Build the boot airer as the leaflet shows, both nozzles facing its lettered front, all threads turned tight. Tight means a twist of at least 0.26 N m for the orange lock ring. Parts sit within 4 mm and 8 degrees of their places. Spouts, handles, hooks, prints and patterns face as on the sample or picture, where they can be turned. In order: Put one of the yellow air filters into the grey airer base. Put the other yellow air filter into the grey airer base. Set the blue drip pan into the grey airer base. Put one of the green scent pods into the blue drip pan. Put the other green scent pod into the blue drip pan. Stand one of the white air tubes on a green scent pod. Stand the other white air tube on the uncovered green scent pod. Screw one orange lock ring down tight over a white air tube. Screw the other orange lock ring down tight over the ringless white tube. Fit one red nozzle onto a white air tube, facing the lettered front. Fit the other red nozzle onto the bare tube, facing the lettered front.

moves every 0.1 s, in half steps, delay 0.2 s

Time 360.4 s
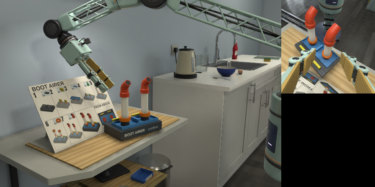C514 R460568567566574486479500402075e516470557

hold
hold
hold
hold
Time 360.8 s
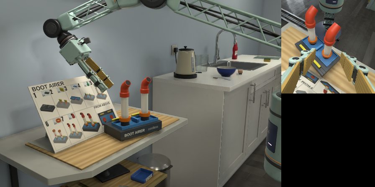C514 R460568567565574486479500402075e516470557

hold
hold
hold
hold
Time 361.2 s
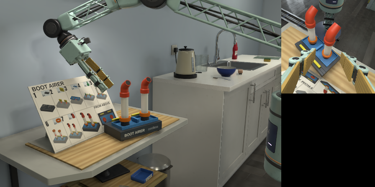C514 R460568567565574486479500402075e516470557

hold
hold
hold
hold
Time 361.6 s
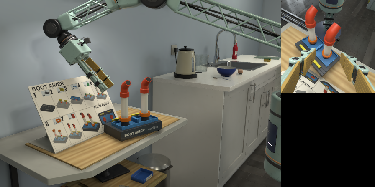C514 R460568567565574486479500402075e516470557

done
